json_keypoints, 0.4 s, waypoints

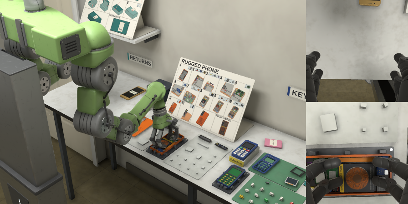R 469 -160 24, 0 -24 -97, -100 0 1, 50, tips 18 -33 132, 18 33 132, -18 33 132, -18 -33 132. L 531 357 164, 0 0 -100, 0 -100 0, 126, tips 18 74 147, 18 -74 147, -18 -74 147, -18 74 147. Base. Camera -617 -1088 1077, 63 59 -50, 66 -75 -3
{"right": {"points": [469.6, -132.2, 140.7, 504.0, -160.4, 23.9, 434.1, -160.6, 24.3], "thumb": [18.4, -33.1, 132.4], "index": [18.4, 32.7, 131.9], "middle": [-18.4, 33.4, 131.7], "ring": [-18.4, -32.6, 131.6]}, "left": {"points": [531.7, 357.0, 284.1, 531.5, 283.9, 164.1, 531.4, 430.0, 164.1], "thumb": [18.4, 74.0, 146.6], "index": [18.4, -74.1, 146.5], "middle": [-18.4, -74.1, 146.5], "ring": [-18.4, 74.1, 146.5]}, "base": [0.0, 0.0, 0.000]}

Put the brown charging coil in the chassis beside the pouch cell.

{"right": {"points": [469.3, -132.5, 152.0, 503.7, -160.9, 35.2, 433.5, -161.1, 35.7], "thumb": [18.4, -33.2, 132.6], "index": [18.4, 33.4, 132.2], "middle": [-18.4, 33.5, 132.4], "ring": [-18.4, -34.8, 132.6]}, "left": {"points": [531.4, 356.6, 284.3, 531.2, 283.7, 164.2, 531.2, 429.8, 164.4]}, "base": [0.2, 0.2, 0.001]}
